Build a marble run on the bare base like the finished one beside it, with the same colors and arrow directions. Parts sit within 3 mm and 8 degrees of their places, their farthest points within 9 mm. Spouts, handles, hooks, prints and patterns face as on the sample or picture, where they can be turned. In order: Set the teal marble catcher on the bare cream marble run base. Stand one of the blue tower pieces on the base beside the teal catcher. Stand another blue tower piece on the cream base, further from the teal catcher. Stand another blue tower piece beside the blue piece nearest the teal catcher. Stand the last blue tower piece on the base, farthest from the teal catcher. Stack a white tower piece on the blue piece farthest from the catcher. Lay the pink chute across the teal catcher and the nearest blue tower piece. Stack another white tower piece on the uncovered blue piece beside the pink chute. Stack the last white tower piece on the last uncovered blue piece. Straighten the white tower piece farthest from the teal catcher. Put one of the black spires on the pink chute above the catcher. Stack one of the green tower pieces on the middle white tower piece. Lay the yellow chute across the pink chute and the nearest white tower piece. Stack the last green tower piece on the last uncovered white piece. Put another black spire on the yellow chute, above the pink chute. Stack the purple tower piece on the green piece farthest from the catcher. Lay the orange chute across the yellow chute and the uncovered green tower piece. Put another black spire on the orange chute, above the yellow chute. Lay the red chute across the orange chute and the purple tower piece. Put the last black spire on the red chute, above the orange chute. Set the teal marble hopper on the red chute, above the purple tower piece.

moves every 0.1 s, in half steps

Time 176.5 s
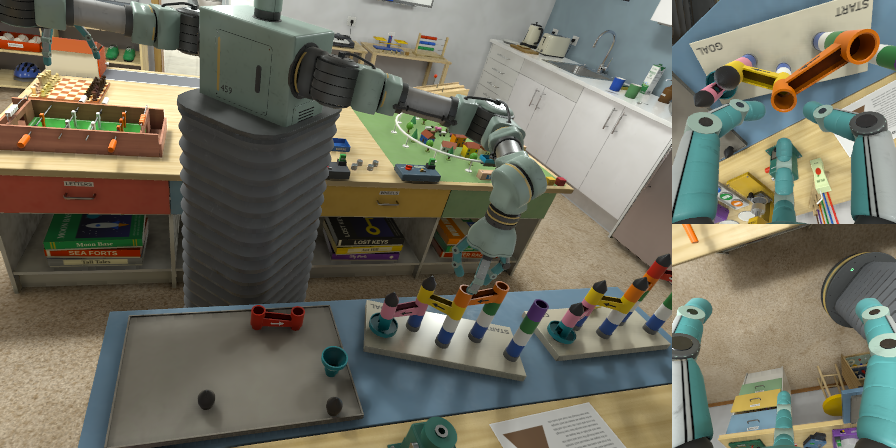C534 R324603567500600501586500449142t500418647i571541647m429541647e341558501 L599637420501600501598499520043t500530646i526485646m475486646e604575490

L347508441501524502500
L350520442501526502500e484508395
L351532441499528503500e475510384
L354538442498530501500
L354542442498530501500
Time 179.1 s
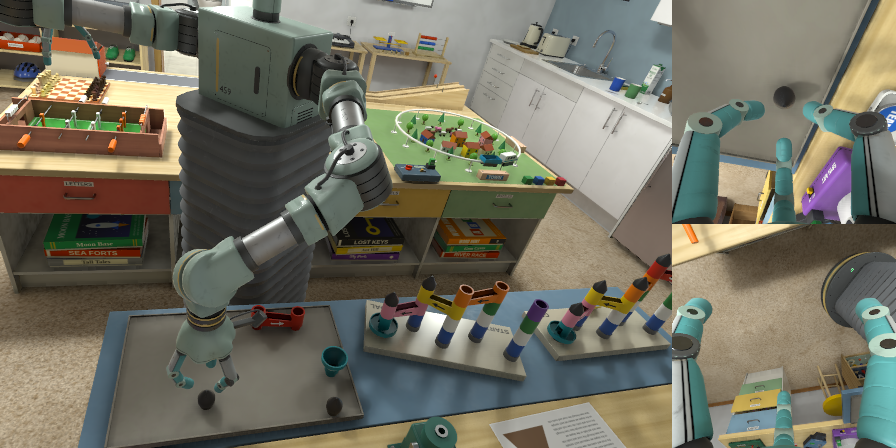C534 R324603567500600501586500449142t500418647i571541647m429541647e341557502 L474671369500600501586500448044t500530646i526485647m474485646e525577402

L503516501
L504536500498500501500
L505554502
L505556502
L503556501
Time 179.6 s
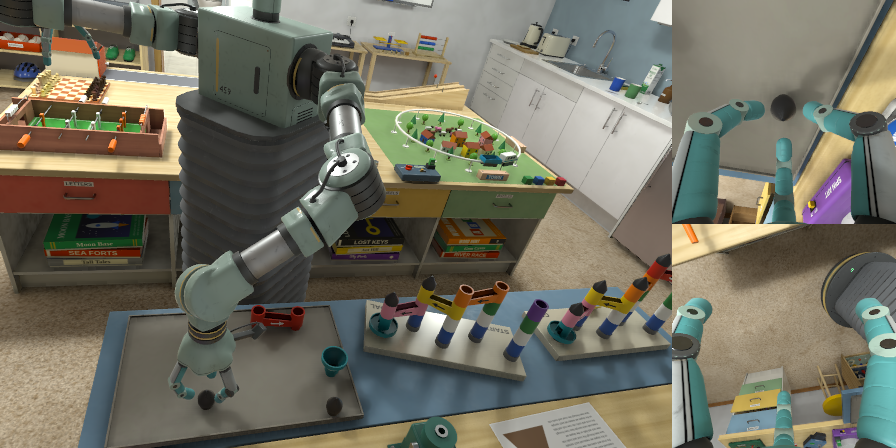C534 R324603567500600501586500449142t500418647i571541647m429541647e341557502 L474680369500600500586500448044t500530646i526485647m474485646e524582403

L501552502t500497500i496502500m503502500
L502540504t500489500i489506500m510506500
L502524504
L503510501t500498499i496503498m504502498
Lt500493497i488507494m512507494
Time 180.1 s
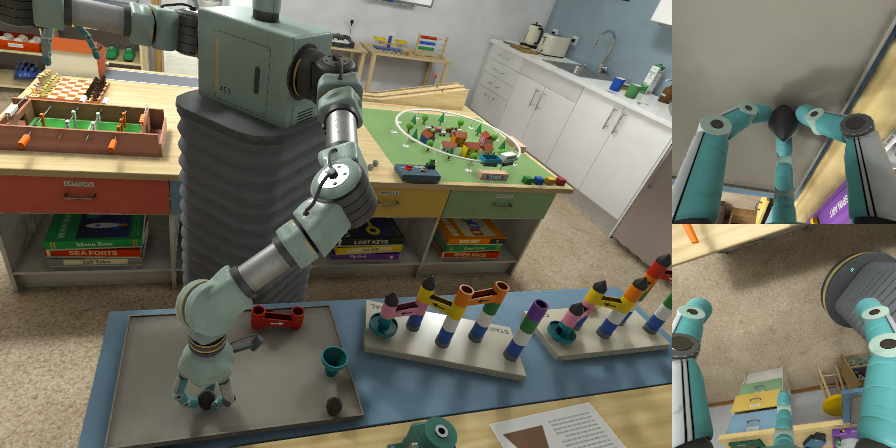C534 R324603567500600501586500449142t500418647i571541647m429541647e341557502 L474687369500600500586500448028t500523646i519489647m481489646e521588404

Lt500485493i478512487m521512488
L506500504t500480490i475514484m525514485
L523490512
L546480521i476513485
L581462534t500482491
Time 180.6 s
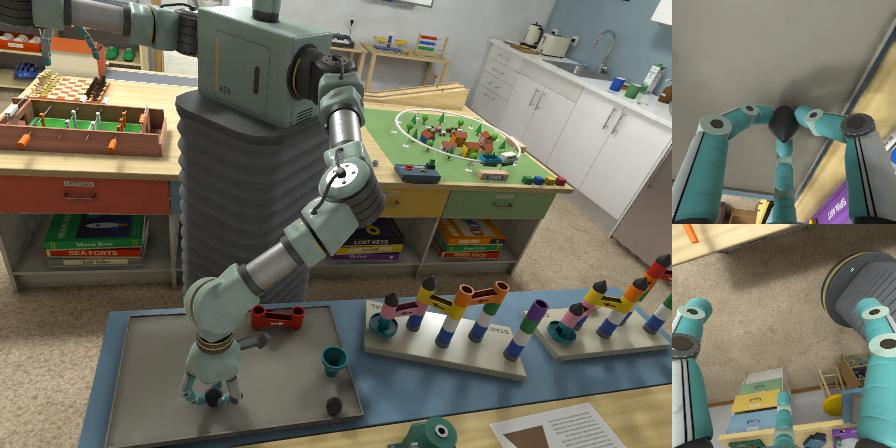C534 R323604567500600501586500449142t500418647i571541647m429541647e341557502 L478686371500600500586500448025t500521645i518490646m482490645e525587404

L607448544
L629438554e630442526
L639436561
L641434562
L644434563
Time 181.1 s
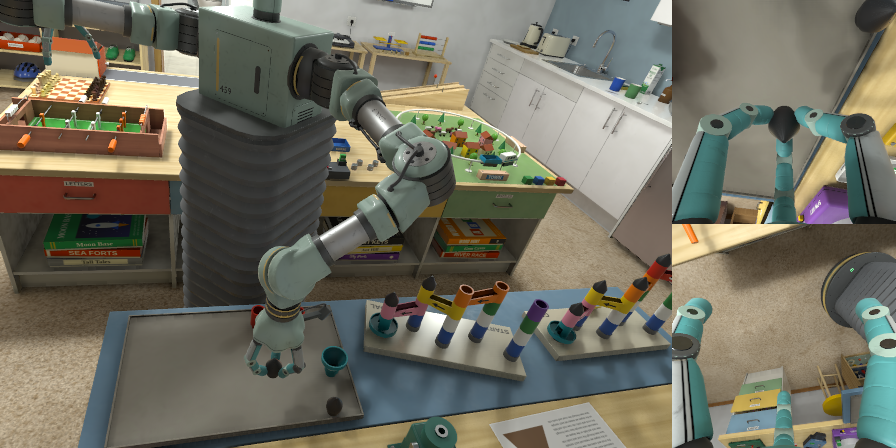C534 R324603567500600501586500449142t500418647i571541647m429541647e341557502 L505673382500600500586500448025t500521645i518490646m482490645e553575411

L643434561
L642434564
L641434562
L641434562
L643434561
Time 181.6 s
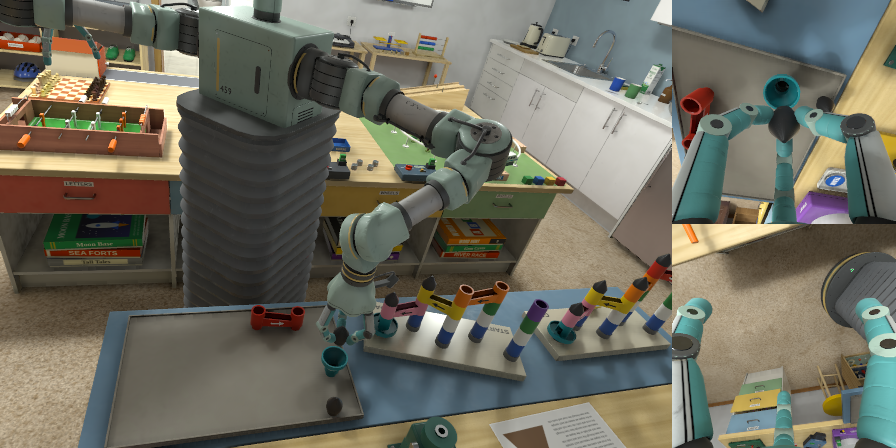C534 R324603567500600501586500449142t500418647i571541647m429541647e341557502 L536659395500600500586500448025t500521645i518490646m482490645e583571433

L642434564
L642434564
L642434564
L643434561
L643434561
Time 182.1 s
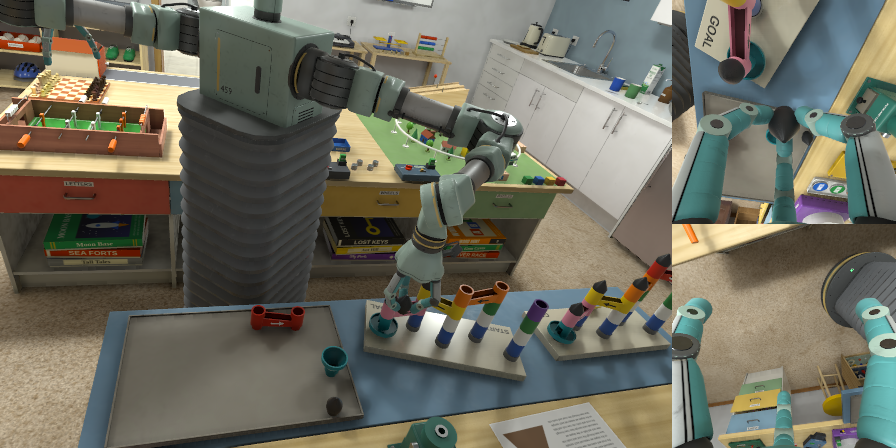C534 R324603567500600501586500449142t500418647i571541647m429541647e341557501 L566646408499600500586501448025t500521645i518490646m482490645e600574465

L641434562
L639438561
L628452557
L613470548
L588486540
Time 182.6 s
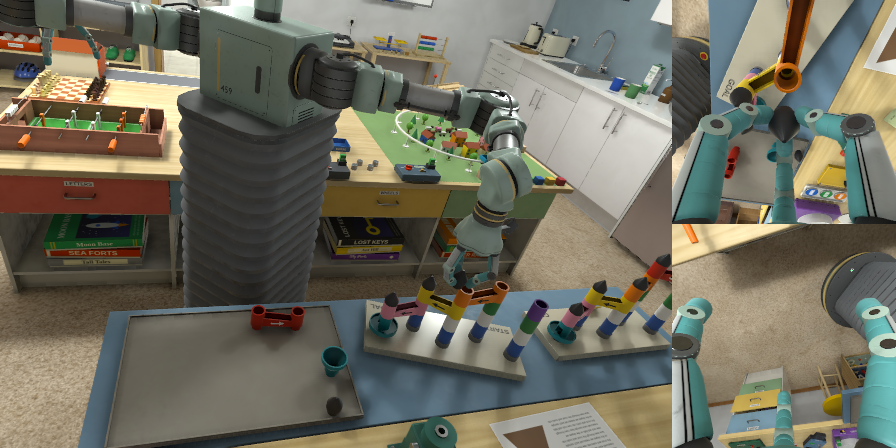C534 R324603567500600501586500449142t500418647i571541647m429541647e341557501 L593636420499600500586501448025t500521645i518490646m482490645e605569488

L565494528e503494531
L537498519e501500517
Le498504505
hold
hold
hold
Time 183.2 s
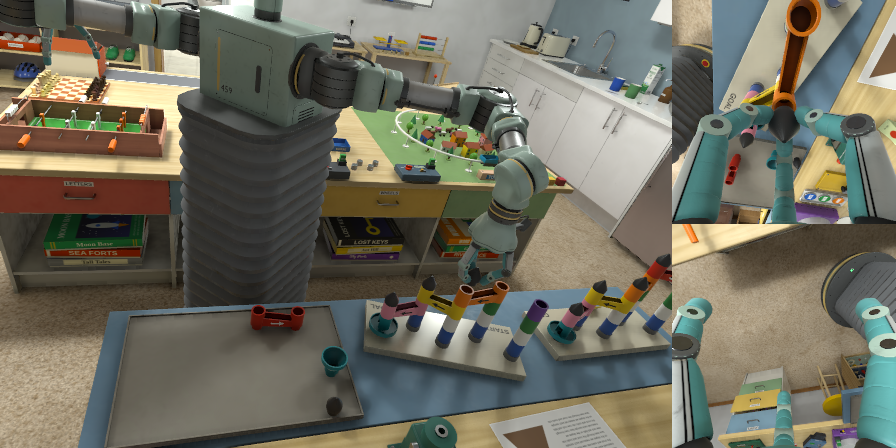C534 R324603567500600501586500449142t500418647i571541647m429541647e341557501 L600636423500600500586500448025t500521645i518490646m482490645e605569492

hold
hold
hold
L498498501
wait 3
L499508503t500479489i473515483m527515482
L496520502t500477487i470516480m530517479
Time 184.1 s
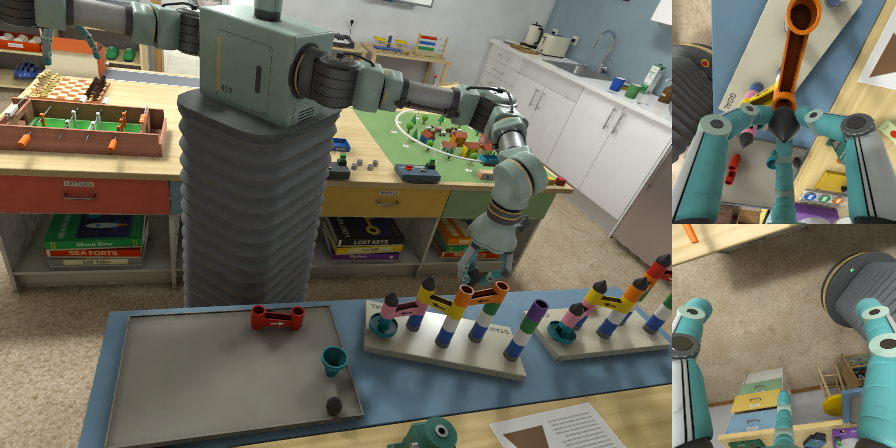C534 R324603567500600501586500449142t500418647i571541647m429541647e341557501 L600636423500600500586500448025t500521645i518490646m482490645e605569492

L496524502i470516479
L498520501t500476487m530517478
L499516503i470517479
L501516502m531517478
L501522502
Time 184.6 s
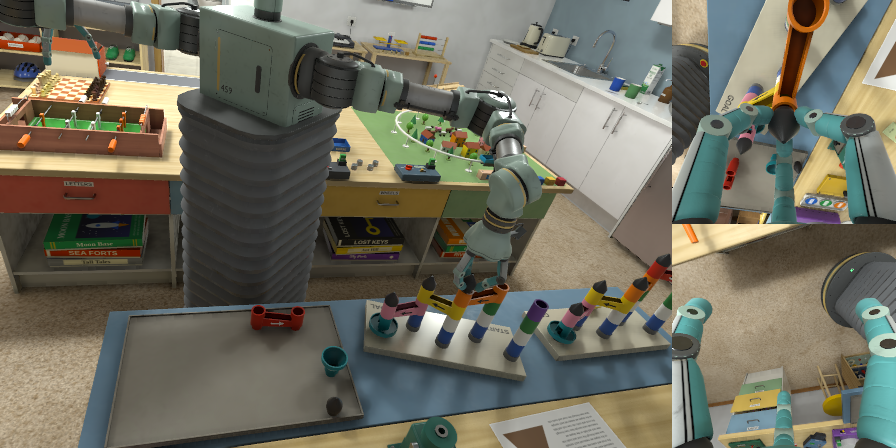C534 R324603567500600501586500449142t500418647i571541647m429541647e341557501 L599641423500600500586500448024t500520645i518490645m482490645e605571492

L501530502
L502538504
L503540503
L502534505
hold
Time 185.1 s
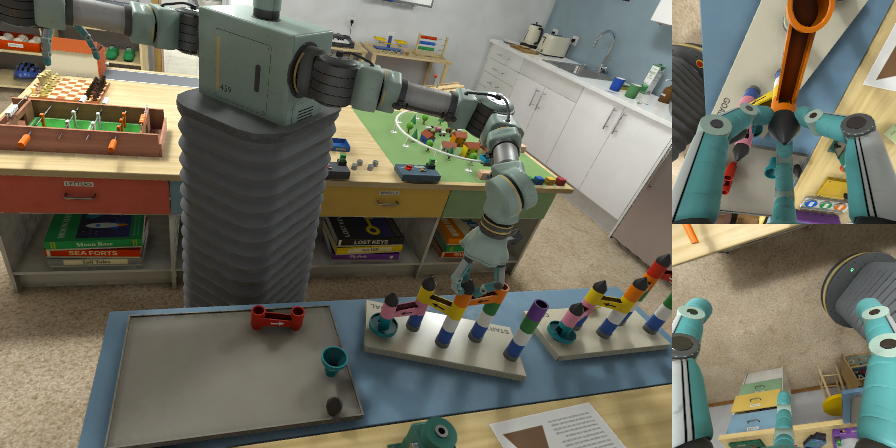C534 R323604568500600500586500449142t500418647i571541647m429541647e341558501 L599644422500600499586499448024t500520645i517491644m482491644e605572491

L504532505
hold
hold
L502518504t500482491i477513486m524513486e499512498
L500508504t500494498i491505497m509505497
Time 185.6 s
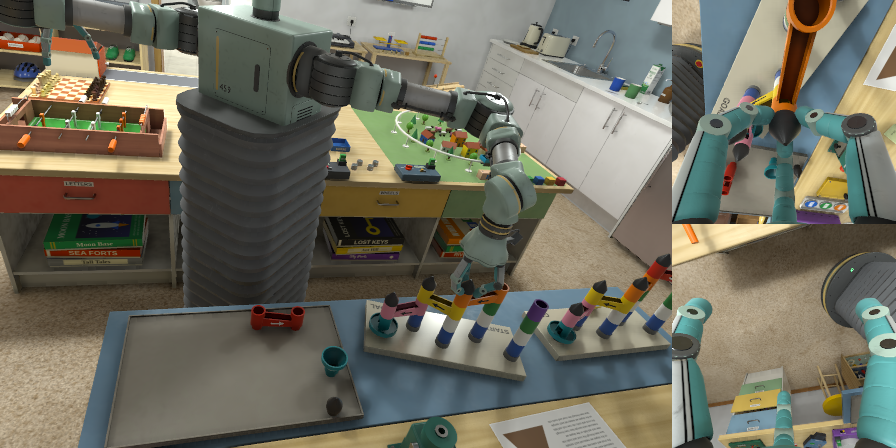C534 R323604568500600500586500449142t500418647i571541647m429541647e341558501 L599644422500600499586499448024t500521645i517491644m482491644e605572491

L499506503t500501500i500500501m500500501
L501506502t500501500i501499500m499499500
L501502502t500502500i502498500m498498500
L500494504t500503500i502498500m497498500
L500478504i502499500
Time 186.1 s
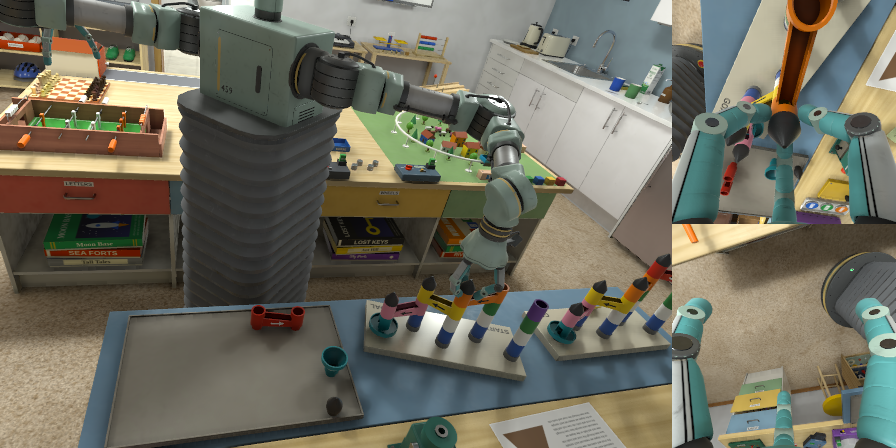C534 R324603567500600501586500449142t500418647i571541647m429541647e341558501 L599645422500600500586500448031t500525645i521489645m480489645e605573491

L500464504t500501500m498499500
L499444503t500502500i502498500m497498500
L497428503500502500500t500503501i503497501m497497501
L484410503500504500500i503497501m497497501e500466504
L460402503500510500500t500502501i503498501
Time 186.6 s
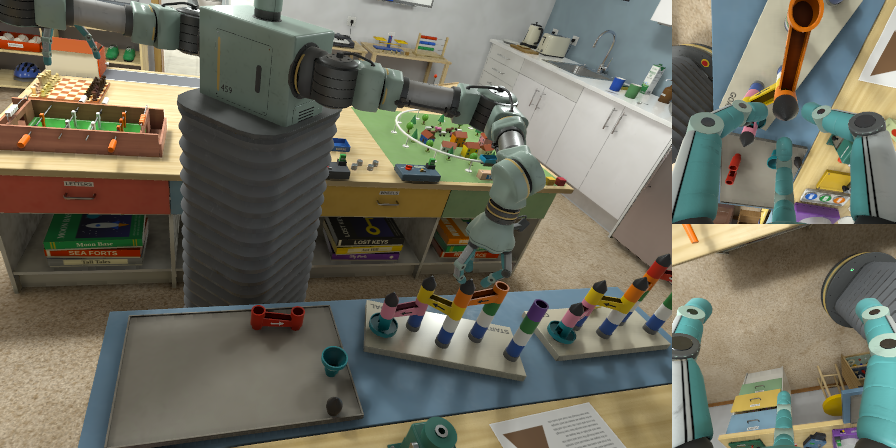C534 R324603567500600501586500449142t500418647i571541647m429541647e341557501 L599636423500600500585500448039t500528646i524487646m476487646e605567492

L416426502500524500500m498499501
L377468504500540500500
L356522505500554500500t500501500e498514451
L353558504501560502500
L359580503501566502500
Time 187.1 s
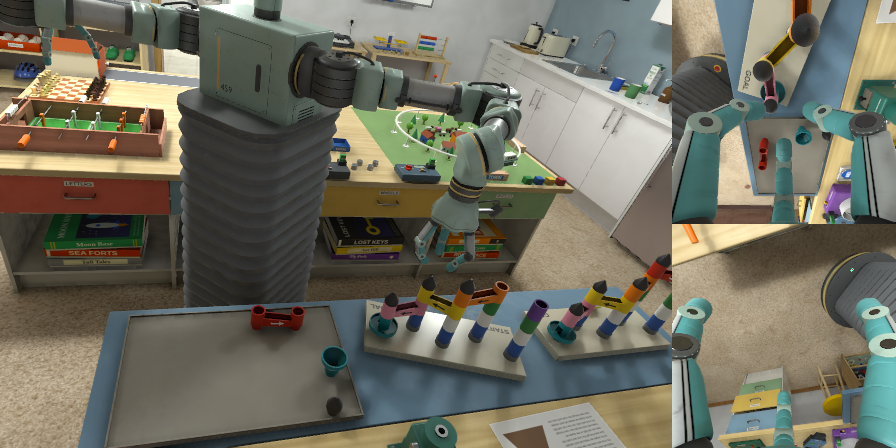C534 R324603567500600501586500449142t500418647i571541647m429541647e341557501 L575629423501600500567500426043t500530646i526486646m474485647e604566486

L362588504501570502500
L365590505500572500500
L363588506501572502500e465518371
L362588504501572502500e452520357
L362588504501568502500
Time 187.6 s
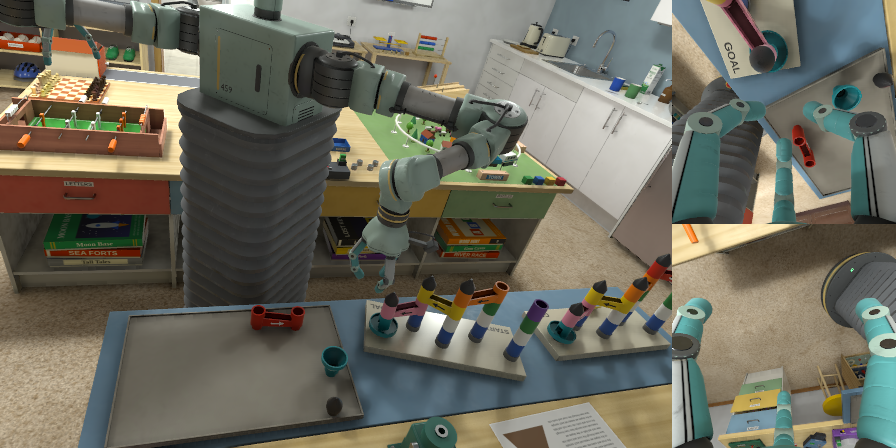C534 R324603567500600501586500449142t500418647i571541647m429541647e341558501 L545649423501600501521501402044t500530646i526486646m474485647e599569462

L365588505500564500500
L369586506500556500500
L382578506500546500500
L398566506501534502500
L421550504501522502500
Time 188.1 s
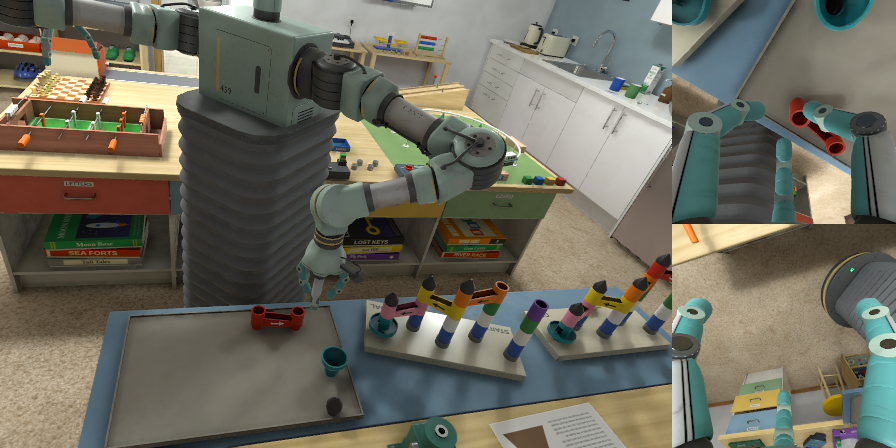C534 R324603567500600501586500449142t500418647i571541647m429541647e341557501 L519666423502600501481501402044t500530646i526486646m474485647e580576431

L443536505499514503500
L469520503e461510467
Le480504485
hold
L500498500500500500500
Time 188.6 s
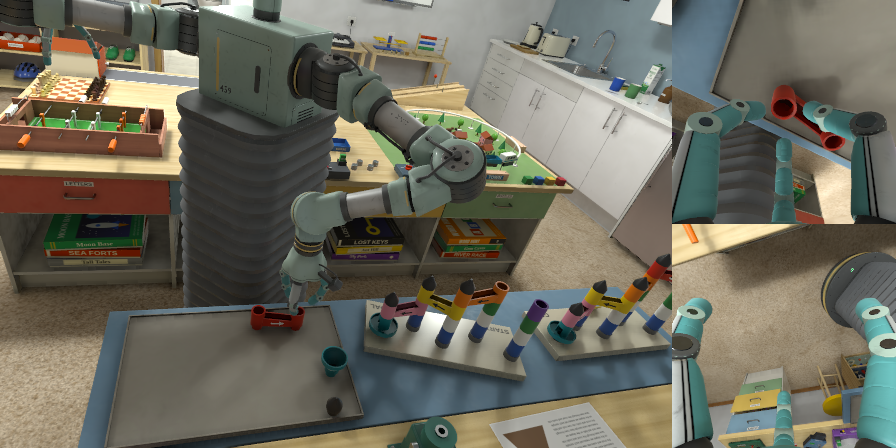C534 R324603567500600501586500449142t500418647i571541647m429541647e341557502 L511672424501600501475501403044t500530646i526486646m474485647e572579423

hold
hold
L504516500
L506534499498500501500
L506550499
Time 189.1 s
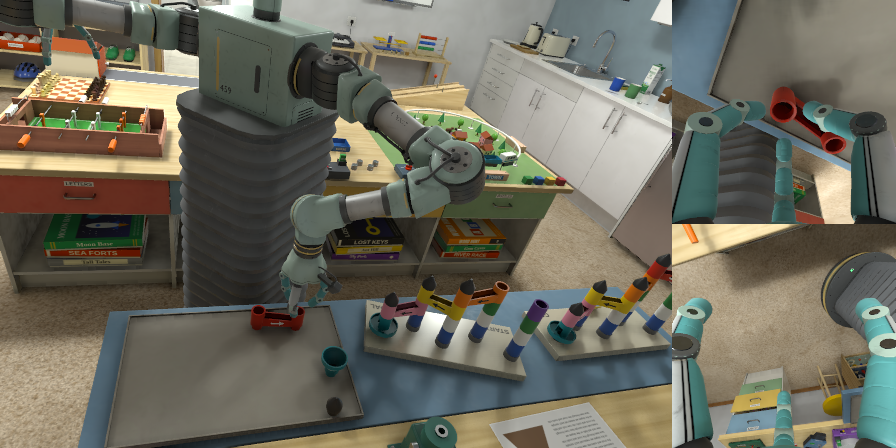C534 R324603567500600501586500449142t500418647i571541647m429541647e341557502 L511674424501600501475501403044t500530646i526486646m474485647e571580423

L504550500t500496500i497501500m504502500
L503538501t500489500i490505500m510506500
L500524500t500489500
Lt500495498i494504498m507504497
L501504502t500489495i485509493m516509492
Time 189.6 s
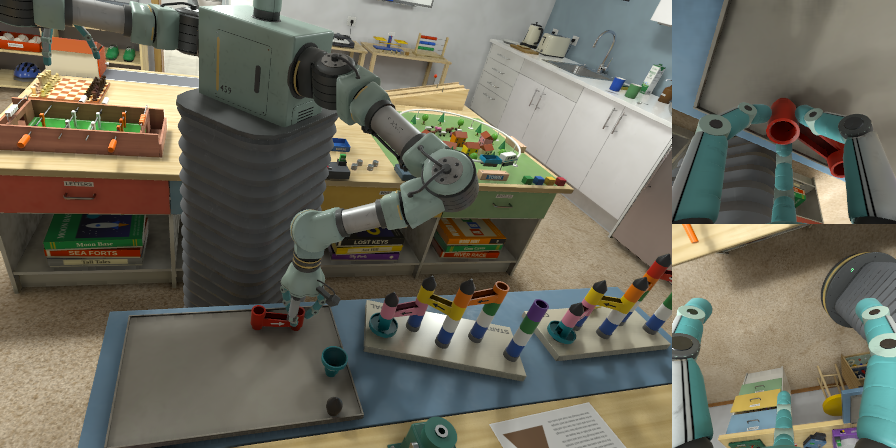C534 R324603567500600501586500449142t500418647i571541647m429541647e341557502 L511682423501600500475500403028t500521647i519489647m481489647e569583422

Lt500482490i476514485m524514484
L503498503t500480490i475514484m525514484
L519484503500496500500
L539464505500488500500i476513485
L566436506500476500500
